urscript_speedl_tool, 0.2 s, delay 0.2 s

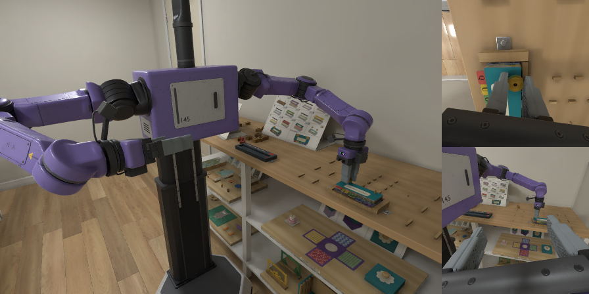R -114 178 514, 72 7 69, 68 -23 -69, 94. L 453 447 804, 0 100 0, 93 0 36, 24. Base. Camera 505, -2 35 94, 100 5 0

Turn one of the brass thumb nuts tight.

speedl(in_tool([0.000, 0.000, 0.000, 0.00, 0.00, 0.00]), a=5) # right
rq_move(0) # right
speedl(in_tool([0.000, 0.000, 0.000, 0.00, 0.01, 2.05]), a=5) # left
rq_move(203) # left
set_base([0.000, 0.000, 0.00])
